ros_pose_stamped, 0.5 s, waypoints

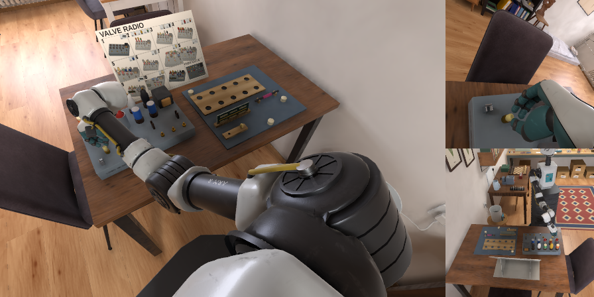R 650 -139 106, -1 -2 -100, 82 58 -2, 6, tips 15 36 124, 24 59 125, 6 56 125, -10 43 56, -22 42 51. Base. Head -49 53. Camera 57 -59 698, 37 -46 -81, -75 -66 2
pose: {position: {x: 0.6498, y: -0.1393, z: 0.1055}, orientation: {x: 0.459, y: 0.888, z: -0.012, w: 0.001}}
gripper: {position: 0.0057}
thumb: {thumb_x: 0.0152, thumb_y: 0.0363, thumb_z: 0.1237}
index: {index_x: 0.0243, index_y: 0.0585, index_z: 0.1252}
middle: {middle_x: 0.0058, middle_y: 0.0556, middle_z: 0.1247}
ring: {ring_x: -0.0102, ring_y: 0.0429, ring_z: 0.0558}
little: {little_x: -0.0217, little_y: 0.0416, little_z: 0.0512}
base: {forward: 0.0000, left: 0.0000, turn_left: 0.000}
head: {pan: -0.852, tilt: 0.918}

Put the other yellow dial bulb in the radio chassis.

pose: {position: {x: 0.5623, y: -0.2813, z: 0.1138}, orientation: {x: 0.460, y: 0.888, z: -0.010, w: -0.002}}
gripper: {position: 0.0245}
thumb: {thumb_x: 0.0152, thumb_y: 0.0273, thumb_z: 0.1237}
index: {index_x: 0.0243, index_y: 0.0665, index_z: 0.1252}
middle: {middle_x: 0.0058, middle_y: 0.0667, middle_z: 0.1247}
ring: {ring_x: -0.0100, ring_y: 0.0403, ring_z: 0.0648}
little: {little_x: -0.0215, little_y: 0.0398, little_z: 0.0573}
base: {forward: 0.0000, left: -0.0001, turn_left: -0.001}
head: {pan: -0.853, tilt: 0.916}
